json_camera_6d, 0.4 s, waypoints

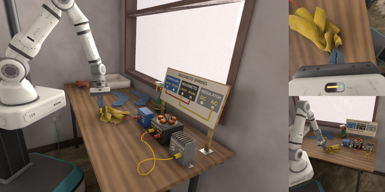R -253 71 958, 7 100 5, -94 8 -34, 3. Base. Camera 449, 5 -94 -35
{"arm": {"position": [-0.253, 0.071, 0.958], "rotation": [0.338, 0.023, -0.941, -0.939, 0.080, -0.335], "gripper": 0.003}, "base": [0.000, 0.000, 0.000]}

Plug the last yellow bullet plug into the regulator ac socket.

{"arm": {"position": [-0.261, 0.068, 0.965], "rotation": [0.339, 0.023, -0.941, -0.939, 0.080, -0.336], "gripper": 0.006}, "base": [0.000, 0.000, 0.000]}
